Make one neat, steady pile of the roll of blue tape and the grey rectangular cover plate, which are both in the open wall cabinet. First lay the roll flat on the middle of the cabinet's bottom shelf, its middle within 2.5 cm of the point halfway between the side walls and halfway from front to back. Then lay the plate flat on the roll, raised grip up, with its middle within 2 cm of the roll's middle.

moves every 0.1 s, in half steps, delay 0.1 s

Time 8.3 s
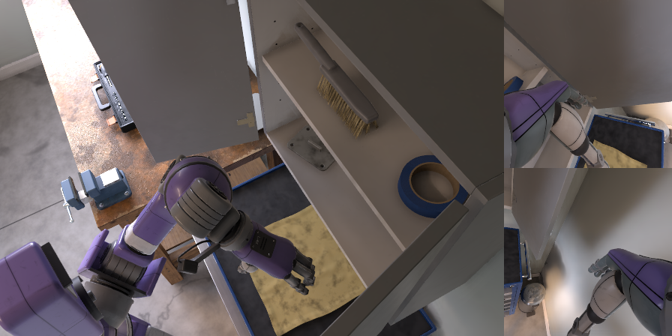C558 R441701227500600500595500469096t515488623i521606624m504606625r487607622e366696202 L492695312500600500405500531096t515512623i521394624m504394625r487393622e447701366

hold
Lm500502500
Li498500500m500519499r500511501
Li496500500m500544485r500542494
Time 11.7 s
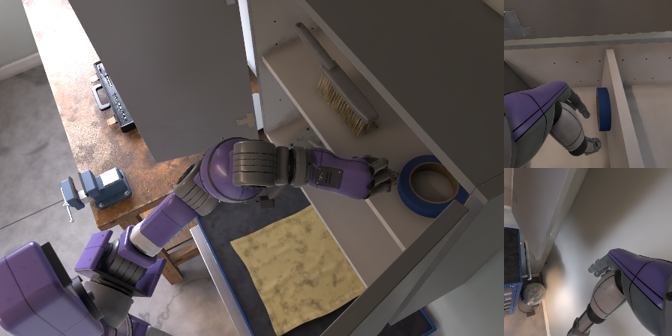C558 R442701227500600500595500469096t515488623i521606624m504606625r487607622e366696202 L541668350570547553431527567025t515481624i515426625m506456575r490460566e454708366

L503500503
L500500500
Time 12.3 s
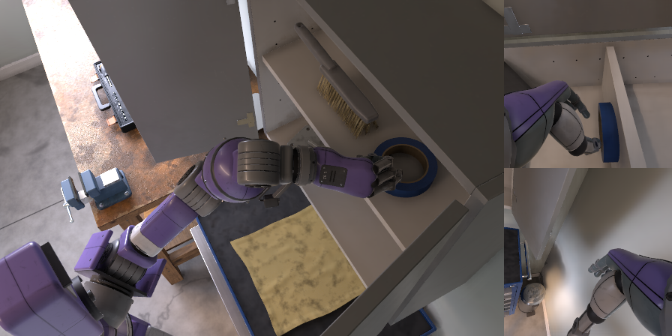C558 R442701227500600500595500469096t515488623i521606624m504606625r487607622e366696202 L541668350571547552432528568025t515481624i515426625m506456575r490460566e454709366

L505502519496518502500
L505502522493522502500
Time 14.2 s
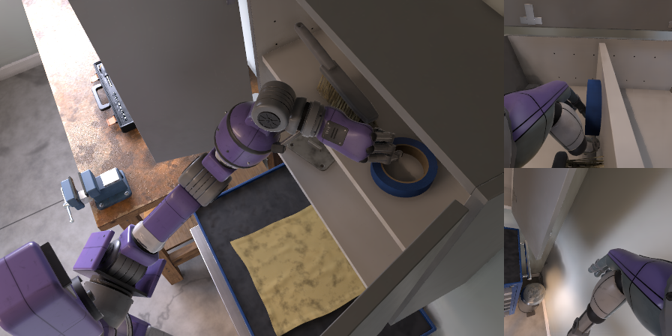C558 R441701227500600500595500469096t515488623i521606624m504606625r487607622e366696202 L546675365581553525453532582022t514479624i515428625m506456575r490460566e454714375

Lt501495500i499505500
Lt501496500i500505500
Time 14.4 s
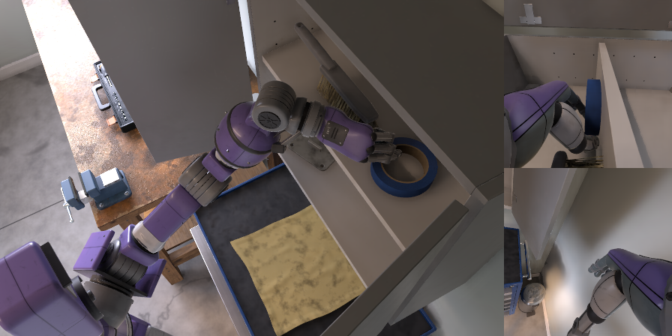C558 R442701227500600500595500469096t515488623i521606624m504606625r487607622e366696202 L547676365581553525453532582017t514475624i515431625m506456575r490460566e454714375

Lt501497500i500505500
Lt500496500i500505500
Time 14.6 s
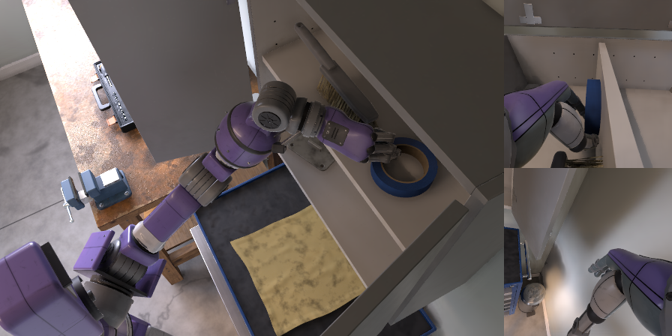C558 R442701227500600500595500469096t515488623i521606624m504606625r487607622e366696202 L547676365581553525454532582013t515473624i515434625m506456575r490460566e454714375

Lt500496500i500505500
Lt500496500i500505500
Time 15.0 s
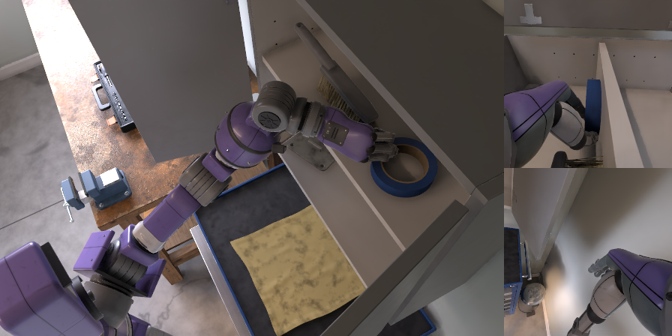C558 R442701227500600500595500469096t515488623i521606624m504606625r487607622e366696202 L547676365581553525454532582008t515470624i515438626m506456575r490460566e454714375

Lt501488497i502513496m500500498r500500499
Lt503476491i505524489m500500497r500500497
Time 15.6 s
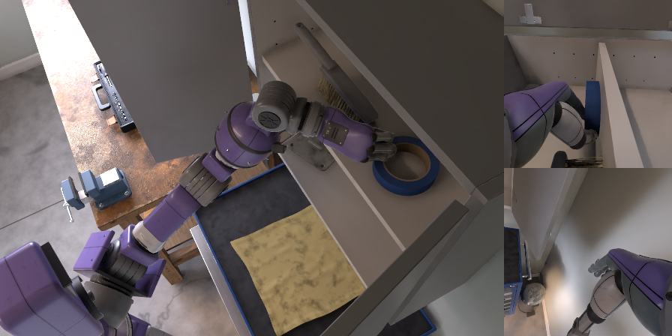C558 R442701227500600500595500469096t515488623i521606624m504606625r487607622e366696202 L546675365581553525453532582003t515466624i516441625m506456570r490460562e454714375

L482480503m500500497r500500497
L479478504
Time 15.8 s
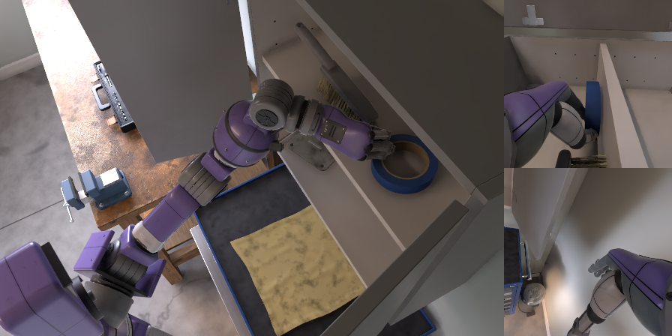C558 R442701227500600500595500469096t515488623i521606624m504606625r487607622e366696202 L545673366581553525453532582003t515466624i516441625m506456569r490460560e453713374

L486484502m500500497r500499497
hold
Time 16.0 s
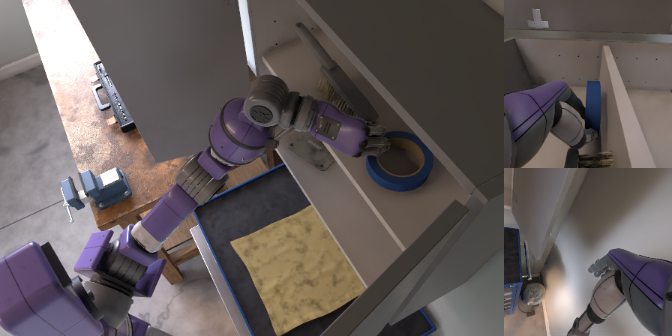C558 R441700227500600500595500469096t515488623i521606624m504606625r487607622e366696202 L543672366581553525454532582003t515466624i517441625m506456567r490459559e452712374

Lm500500497r500499498
L500500500
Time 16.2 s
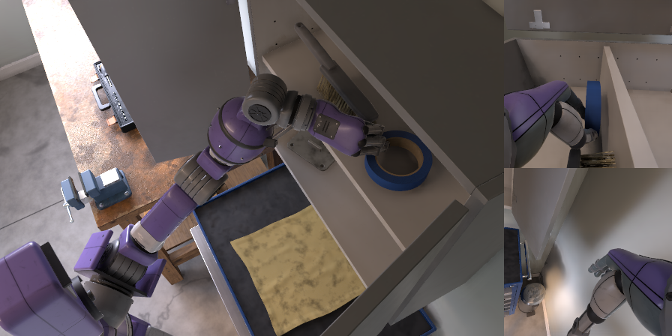C558 R442701227500600500595500469096t515488623i521606624m504606625r487607622e366696202 L543672366581553525453532582003t515466624i517441625m506456566r490459557e452711374

Lm500500497r500499498
L496500499
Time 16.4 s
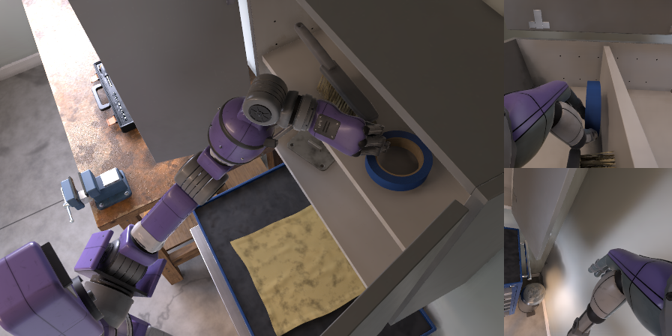C558 R442701227500600500595500469096t515488623i521606624m504606625r487607622e366696202 L543672366581553525453532582003t515466624i517441625m506456564r490458557e452712374

L481500492498498499500
L463500483498496499500e491520539
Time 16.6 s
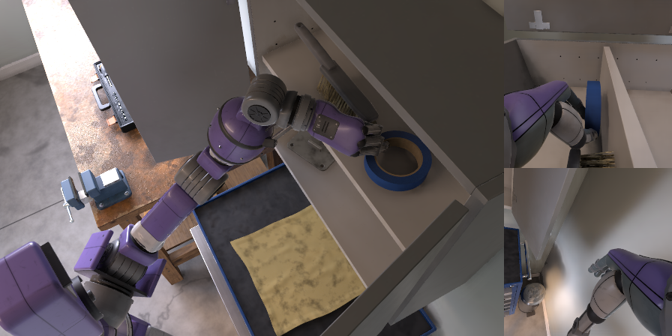C558 R442701227500600500595500469096t515488623i521606624m504606625r487607622e366696202 L541672365581553525453533582003t515466624i517441625m506456563r490458556e452713376

L445500476501494498500
L431500470500492500500
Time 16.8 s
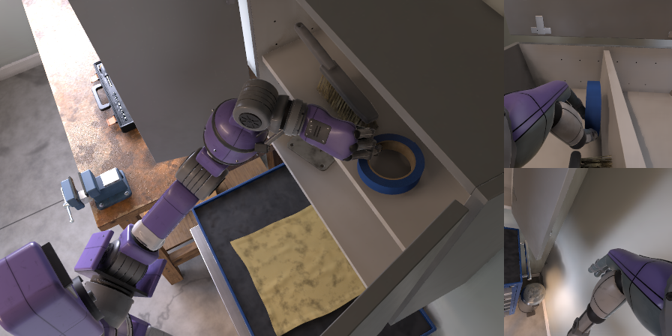C558 R442701227500600500595500469096t515488623i521606624m504606625r487607622e366696202 L536672363581552528451532581003t515466624i517441625m506456563r490458556e451715381

L419498463500492500500
L409500457500492500500
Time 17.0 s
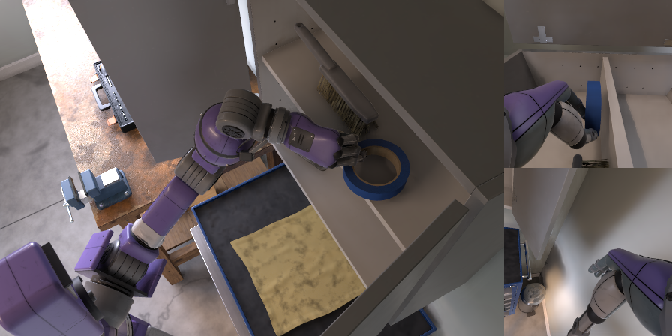C558 R441700227500600500595500469096t515488623i521606624m504606625r487607622e366696202 L527672359580552530449533580003t515466624i517441625m506456563r490458556e450717385

L404500456500490500500e492502514
L403504458500488500500e495500506
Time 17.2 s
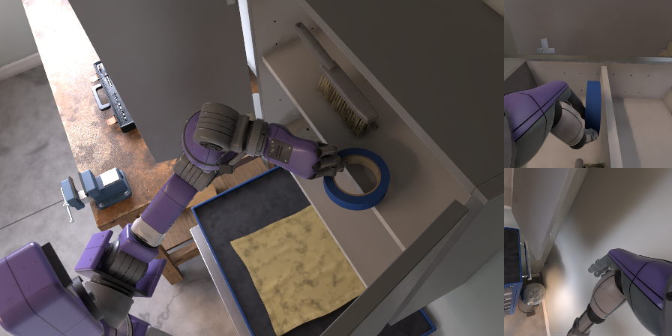C558 R442701227500600500595500469096t515488623i521606624m504606625r487607622e366696202 L518672355579551533446533578003t515466624i517441625m506456563r490458556e448718387

L416524464500486500500
L438550476500482500500
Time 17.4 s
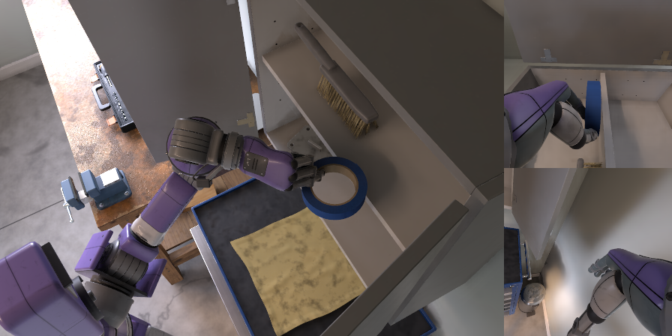C558 R441701227500600500595500469096t515488623i521606624m504606625r487607622e366696202 L508674351578550537443533575003t515466624i517441625m506456563r490458556e448718388

L463578491500478503500
L480598499500476503500
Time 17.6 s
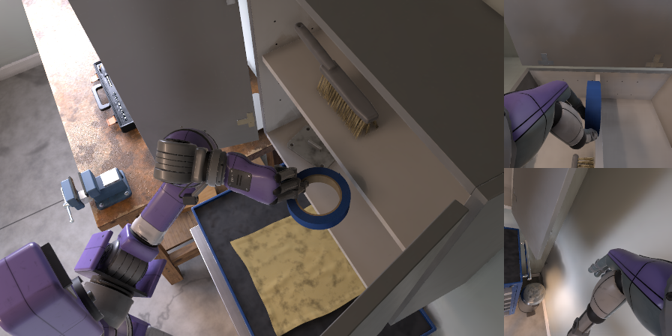C558 R441701227500600500595500469096t515488623i521606624m504606625r487607622e366696202 L503681350575550543437533570003t515466624i517441625m506456563r490458556e448722391

L489608504499476502500
L491612505499474502500t506469485m500499500r499499500e491538531
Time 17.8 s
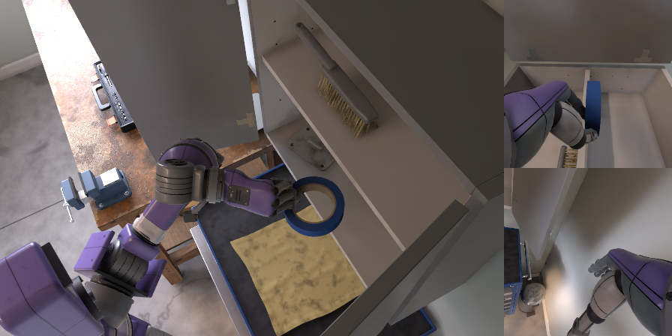C558 R442701227500600500595500469096t515488623i521606624m504606625r487607622e366696202 L502693351571550550431533565003t515466624i517441625m506456563r490458556e448727394

L498606512500472503500e489534530
L508598519499472502500e492532522
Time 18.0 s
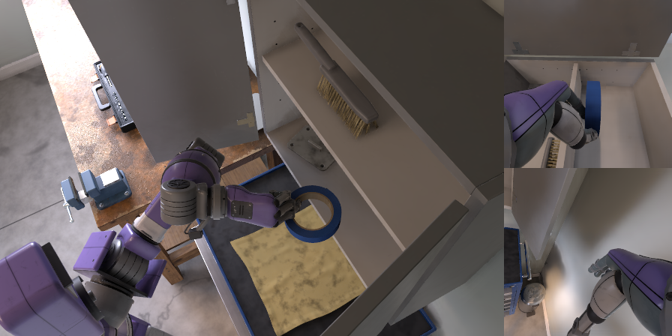C558 R441700227500600500595500469096t515488623i521606624m504606625r487607622e366696202 L501704352565550557425533557003t516466624i517441625m506455563r489457555e446731398

L525590530499472502500e497534516
L540582540499470502500
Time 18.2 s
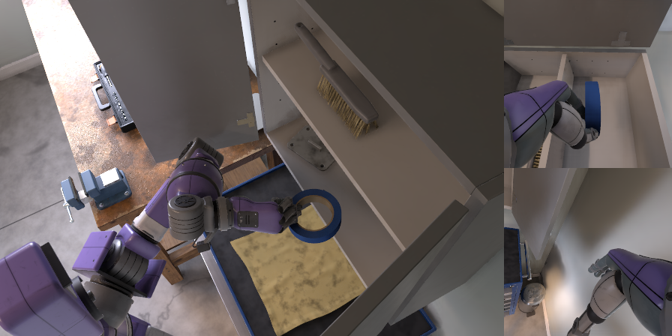C558 R441701227500600500595500469096t515488623i521606624m504606625r487607622e366696202 L503714355559551563419533549003t517466623i517441625m506455563r489457556e446735400

L554570551500470500500
L563566559502470501500
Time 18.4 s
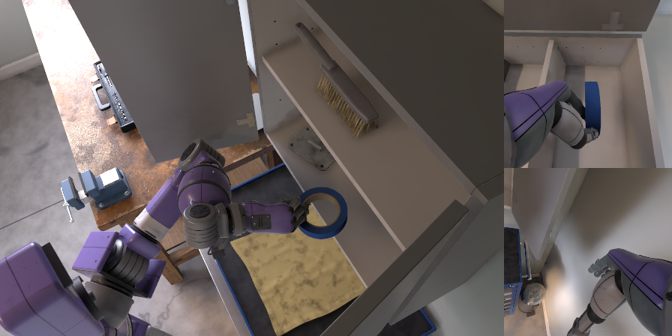C558 R442701227500600500595500469096t515488623i521606624m504606625r487607622e366696202 L508721361552551569414533540003t517466623i517441625m506455563r489457556e446738401

L568564562502468501500
L568564562500468500500
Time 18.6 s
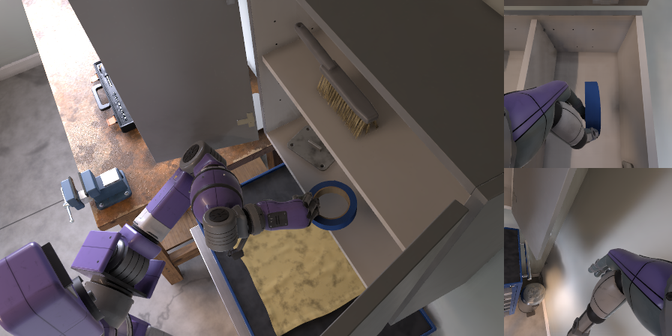C558 R441700227500600500595500469096t515488623i521606624m504606625r487607622e366696202 L515728367543551575410532530003t517466623i517441625m506455563r489457556e447741401

L562558557500472500500
L555552552500474500500
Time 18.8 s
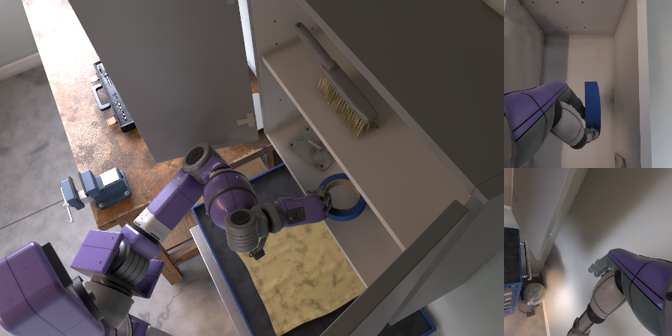C558 R442701227500600500595500469096t515488623i521606624m504606625r487607622e366696202 L522735374534551579407532520003t517466623i517441625m506455563r489457556e448744401

L541548538500482500500e507510498
L528546525501488498500t502469486i506533482e501506498
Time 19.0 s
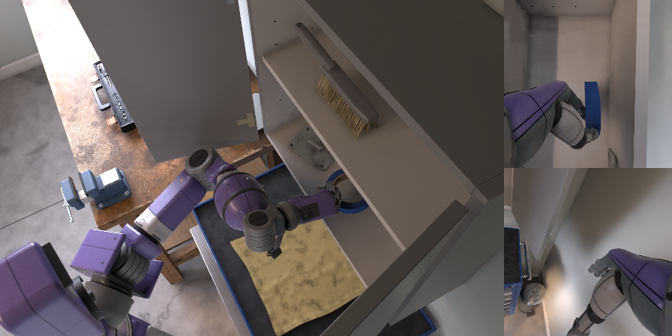C558 R442701227500600500595500469096t515488623i521606624m504606625r487607622e366696202 L526740378528552581406531512003t518466623i517441625m506455563r489457556e449745400

L514542511500494497500e500512503
L505536504e497512503
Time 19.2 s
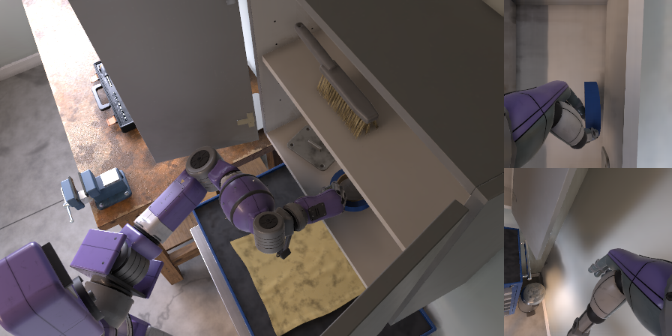C558 R441700227500600500595500469096t515488623i521606624m504606625r487607622e366696202 L528744380526551582406533510003t517466624i516441625m506455563r489457556e449746401

L500530500
L500510500
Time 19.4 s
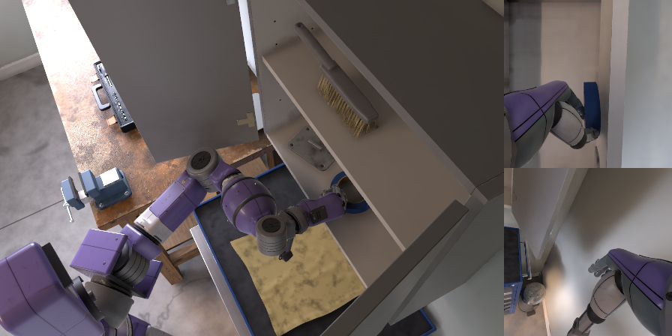C558 R441700227500600500595500469096t515488623i521606624m504606625r487607622e366696202 L528747380526551582406533510003t517466624i516441625m506455563r489457556e448747401

hold
hold
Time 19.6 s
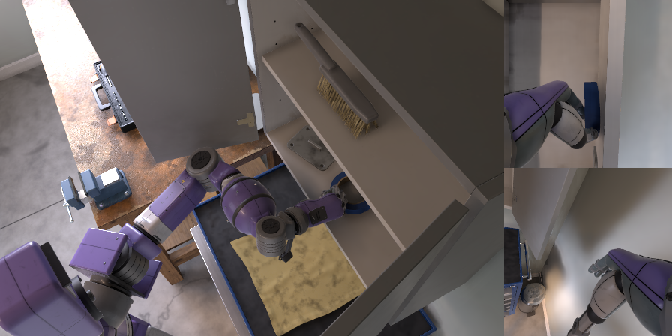C558 R441701227500600500595500469096t515488623i521606624m504606625r487607622e366696202 L528748380526551582406533510003t516466624i516441625m506455563r489457556e448748401

hold
Lt503476490i505526488
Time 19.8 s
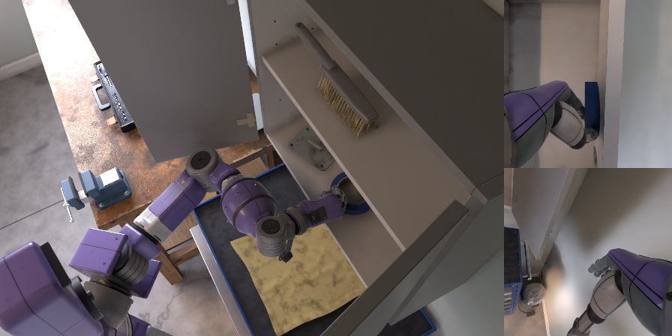C558 R442701227500600500595500469096t515488623i521606624m504606625r487607622e366696202 L528748380526551582406533510003t516466623i516441625m506455563r489457556e448748401

L500502500t501492498i502509497
Lt500501500i500499500
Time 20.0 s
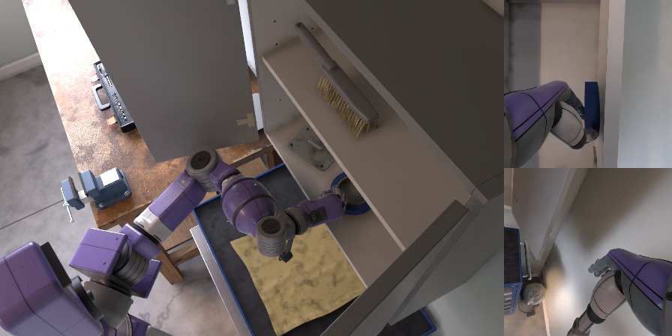C558 R441701227500600500595500469096t515488623i521606624m504606625r487607622e366696202 L528748380526551582406533510004t516466624i516440625m506455563r489457556e448748401

Lt500501500
Lt501502500i499499500
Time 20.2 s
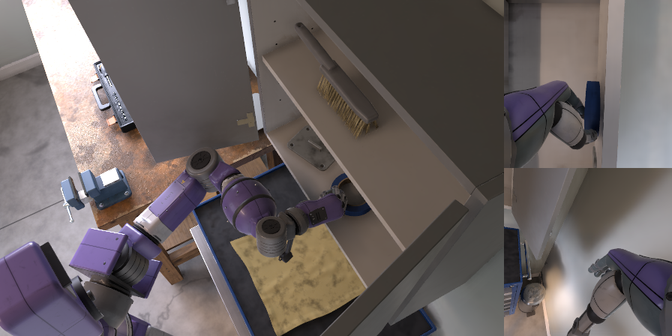C558 R442701227500600500595500469096t515488623i521606624m504606625r487607622e366696202 L528749380526551582406533510007t515468624i515438626m506455563r489457556e448748401

Lt501502500i499499500
Lt501505500i499495499m500500502r500501502
Lt501510500i500491499m500499504r500501505
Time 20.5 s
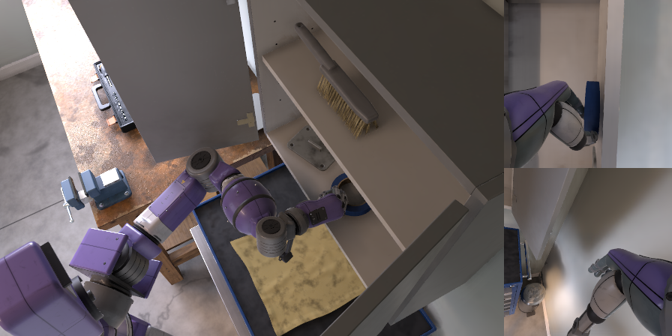C558 R442701227500600500595500469096t515488623i521606624m504606625r487607622e366696202 L528749380526551582406533510010t515470624i515436626m506455563r489457556e448748401

Lt500507500m500500505
Lt500506501i500496500m500502508r501501505
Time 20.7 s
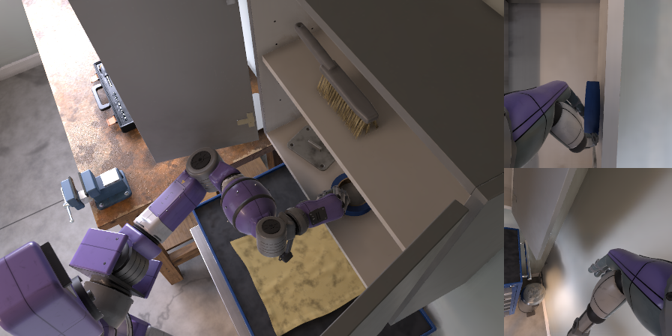C558 R441701227500600500595500469096t515488623i521606624m504606625r487607622e366696202 L528749380526551582406533510018t515475623i515430625m506455566r489458560e448748401

L500500500t500504501m500502507r501501505
L497490497t501504501m500500502
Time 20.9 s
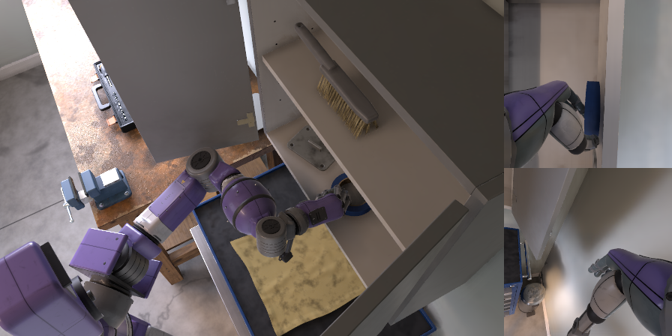C558 R441701227500600500595500469096t515488623i521606624m504606625r487607622e366696202 L528748380526551582406533510018t514476624i515429625m506457572r490459563e448748401

L491480492m500500502r500501503
L483464486t501501500i500501500m500500502r500501502
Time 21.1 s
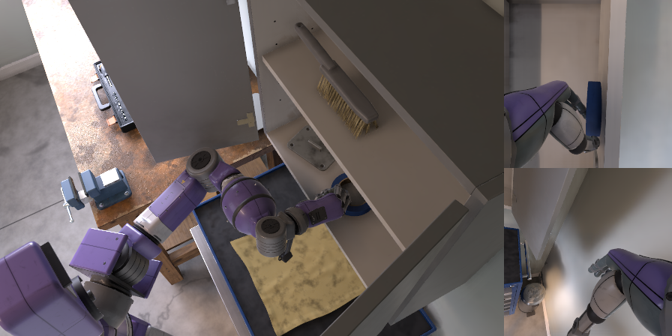C558 R442701227500600500595500469096t515488623i521606624m504606625r487607622e366696202 L527746379526551582406533510021t515478624i515429625m506456572r490459565e448747401

L481458485500498503500t500499500m500500502
L484466500498488506500t500498500m500500501
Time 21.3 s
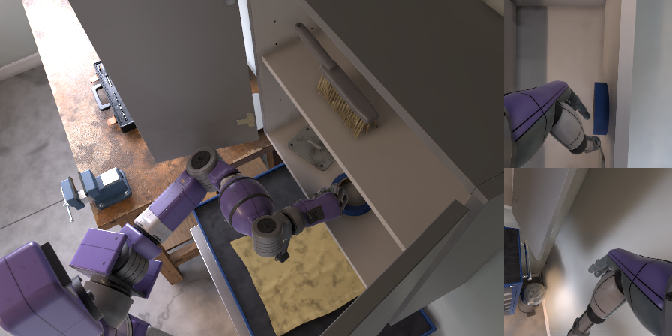C558 R441701227500600500595500469096t515488623i521606624m504606625r487607622e366696202 L525742378526551582406532509021t515478624i515429625m506457574r490460566e449745400

L488482521495478509500
L493494538491472511500
